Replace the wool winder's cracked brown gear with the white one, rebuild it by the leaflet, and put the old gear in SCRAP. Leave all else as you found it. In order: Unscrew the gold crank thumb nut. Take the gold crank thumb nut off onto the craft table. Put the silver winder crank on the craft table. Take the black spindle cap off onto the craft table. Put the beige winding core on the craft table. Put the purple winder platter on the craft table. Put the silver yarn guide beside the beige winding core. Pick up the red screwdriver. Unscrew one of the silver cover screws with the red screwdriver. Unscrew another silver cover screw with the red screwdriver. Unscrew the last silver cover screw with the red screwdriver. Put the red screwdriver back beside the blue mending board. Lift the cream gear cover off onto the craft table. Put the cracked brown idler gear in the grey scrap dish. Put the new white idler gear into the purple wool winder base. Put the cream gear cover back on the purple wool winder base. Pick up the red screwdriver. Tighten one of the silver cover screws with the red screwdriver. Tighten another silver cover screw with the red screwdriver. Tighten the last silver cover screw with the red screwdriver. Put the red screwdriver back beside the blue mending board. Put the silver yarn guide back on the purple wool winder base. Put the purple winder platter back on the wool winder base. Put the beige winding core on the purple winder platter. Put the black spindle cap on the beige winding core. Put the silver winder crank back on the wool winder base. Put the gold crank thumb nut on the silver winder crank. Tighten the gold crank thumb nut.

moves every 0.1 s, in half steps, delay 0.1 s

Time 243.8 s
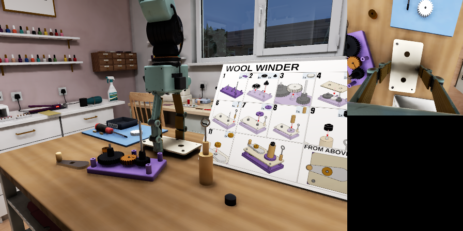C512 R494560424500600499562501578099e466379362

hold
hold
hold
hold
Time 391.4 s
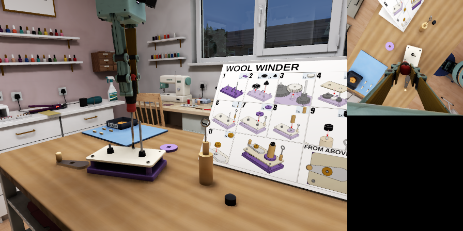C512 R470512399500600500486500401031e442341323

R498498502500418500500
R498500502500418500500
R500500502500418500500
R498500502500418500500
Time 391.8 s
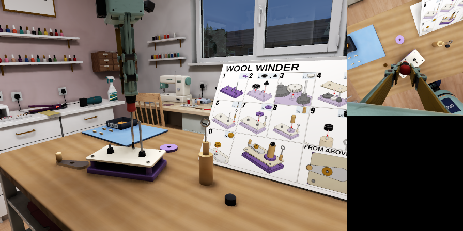C512 R469512399500600500546500411031e441341324

R498498500500418500500
R498500500500418500500
R498500500500418500500
R498500500500418500500
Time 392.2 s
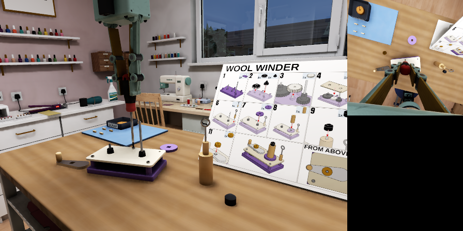C512 R469512400500600500588500453031e441341324

R498500500500418500500
R498500500500418500500
R498500498500418500500
R498498498500418500500
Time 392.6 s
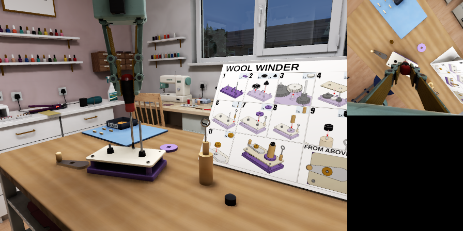C512 R468512400500600500599500513031e441341324

R498498498500418500500
R498500498500418500500
R500500498500418500500
R500500498500418500500
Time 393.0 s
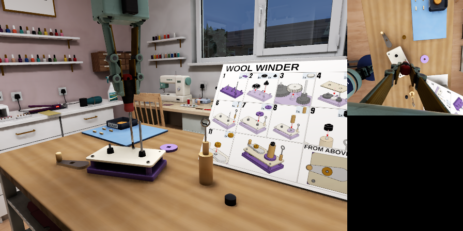C512 R468512399500600500574500567031e441341323

R500500498500418500500
R500500498500428500500
R500504498500458500500
R500506500500496500500
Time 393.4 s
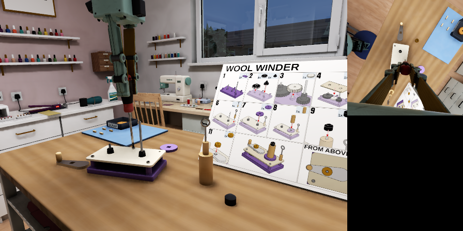C512 R468512399500600500525500597031e441341323

R500506502500540500500
R500504502500570500500
R500504502500582500500
R500504502500584500500
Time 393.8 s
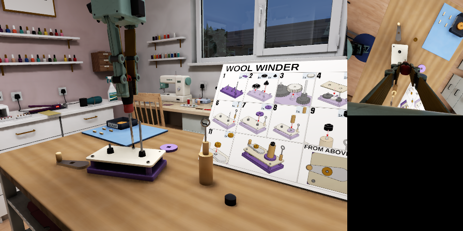C512 R468512399500600500544500590031e441341324

R502504502500584500500
R502504500500584500500
R502504500500584500500
R502504500500584500500
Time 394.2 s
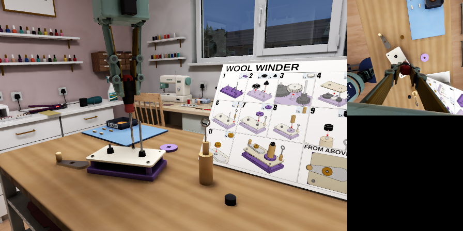C512 R468512400500600500588500548031e441341324

R502504502498584500500
R502504500498584500500
R502504500500584500500
R502504498500584500500
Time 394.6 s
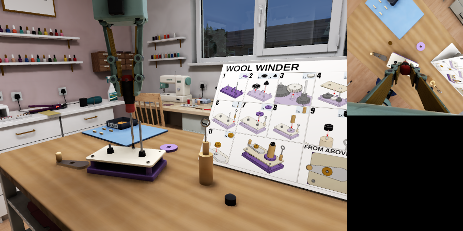C512 R469512400500600500599500490031e441341324

R502504500498584500500
R502504500498584500500
R502504498500586500500
R502504498500584500500
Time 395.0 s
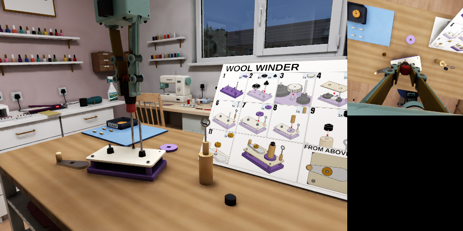C512 R469512400500600500575500434031e441341324

R502504498500584500500
R502504498498584500500
R502504498500584500500
R502504498500584500500
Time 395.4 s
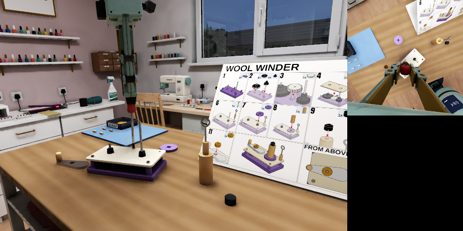C512 R469512399500600500524500403031e442341324

R500504498498584500500
R500504498500584500500
R500504498500584500500
R498504498500584500500
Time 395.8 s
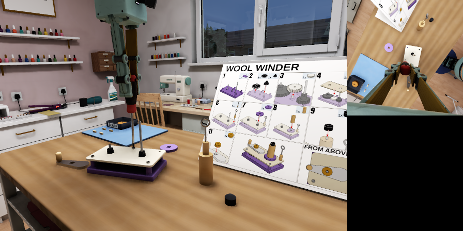C512 R470512399500600500464500407031e442341324

R498504498500584500500
R498504498500584500500
R500504498500584502500
R500504498500584502500
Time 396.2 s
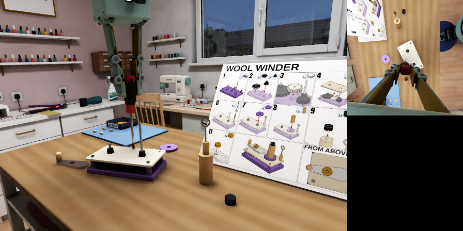C512 R469512398501600500417501445031e441341323

R498504498500584502500
R496504498500584500500
R498504500500570500500
R498504500498538502500
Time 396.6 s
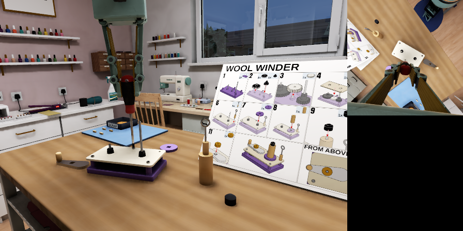C512 R469512398500600500400500502031e441341323

R500504500
hold
R500504500500500500500
hold
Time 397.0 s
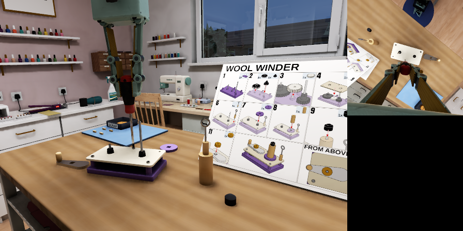C512 R469512398500600500402500519031e442341323

hold
R500500500
R500496500500496500500
R500496500500468500500
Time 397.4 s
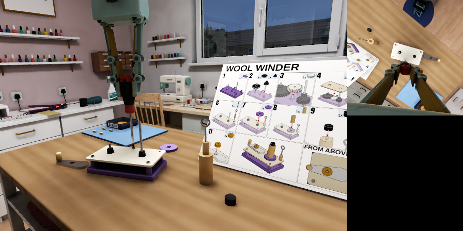C512 R469512398500600500402500518031e441341323

R500496500500436500500
R502500500500418500500
R502500500500418500500
R502500502500418500500
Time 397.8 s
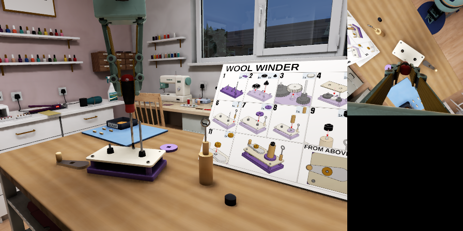C512 R469512398500600500402500479031e441341323

R502498502500418500500
R502500502500418500500
R500500502500418500500
R500500502500418500500
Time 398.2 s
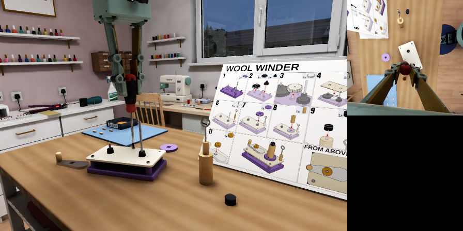C512 R469512398500600500432500427031e442341323

R500498502500418500500
R500500502500418500500
R500500502500418500500
R500500502500418500500
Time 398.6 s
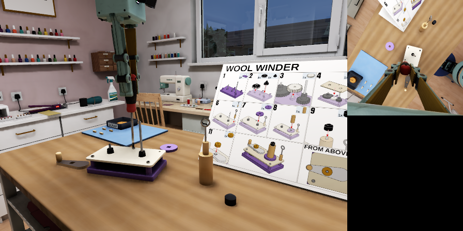C512 R469512399500600500486500401031e442341323

R500500502500418500500
R498500502500418500500
R498500502500418500500
R498500502500418500500
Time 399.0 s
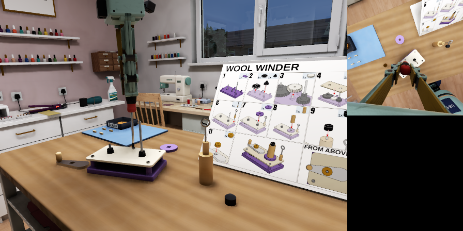C512 R469512399500600500546500411031e442341324

R498500502500418500500
R498498500500418500500
R498498500500418500500
R498500500500418500500
